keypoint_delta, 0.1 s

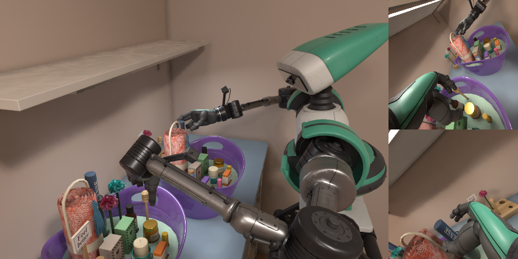R -42 403 1051, -61 26 -75, -78 -1 63, 52, tips 15 13 124, 24 80 126, 6 80 125, -10 40 66, -21 39 60. L -117 415 619, -3 98 18, 20 18 -96, 43, tips 15 -18 124, 24 -76 125, 6 -76 125, -10 -40 66, -21 -39 60. Base. Camera 684, -1 37 93, 100 2 0

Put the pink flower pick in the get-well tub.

R508486519508503496495503507t500494500i500506500m500506500r500500500l500500500 L500500500t500500500i500500500m500501500r500500500l500500500 B500500500
